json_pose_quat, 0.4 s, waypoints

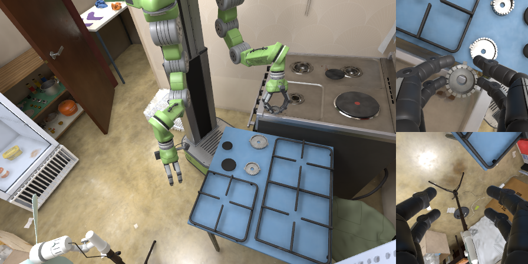R 387 -537 887, 25 -27 -93, 89 -32 33, 69, tips 18 -43 147, 18 42 147, -18 42 147, -18 -42 147. L 507 21 914, 28 -27 -92, -69 -72 0, 24, tips 18 22 145, 18 -18 144, -18 -31 146, -18 31 146. Base. Camera 846 -653 1659, -55 34 -76, 68 72 -16
{"right": {"position": [0.387, -0.537, 0.887], "rotation": [0.186, 0.811, 0.553, 0.027], "gripper": 0.069, "thumb": [0.018, -0.043, 0.147], "index": [0.018, 0.042, 0.147], "middle": [-0.018, 0.042, 0.147], "ring": [-0.018, -0.042, 0.147]}, "left": {"position": [0.507, 0.021, 0.914], "rotation": [0.077, 0.909, -0.365, 0.185], "gripper": 0.024, "thumb": [0.018, 0.022, 0.145], "index": [0.018, -0.018, 0.144], "middle": [-0.018, -0.031, 0.146], "ring": [-0.018, 0.031, 0.146]}, "base": [0.000, 0.000, 0.000]}

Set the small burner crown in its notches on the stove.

{"right": {"position": [0.387, -0.537, 0.888], "rotation": [0.187, 0.811, 0.553, 0.027], "gripper": 0.070, "thumb": [0.018, -0.043, 0.146], "index": [0.018, 0.043, 0.147], "middle": [-0.018, 0.043, 0.147], "ring": [-0.018, -0.043, 0.147]}, "left": {"position": [0.514, 0.163, 0.915], "rotation": [0.083, 0.881, -0.431, 0.178], "gripper": 0.023, "thumb": [0.018, 0.022, 0.144], "index": [0.018, -0.017, 0.143], "middle": [-0.018, -0.017, 0.143], "ring": [-0.018, 0.018, 0.143]}}
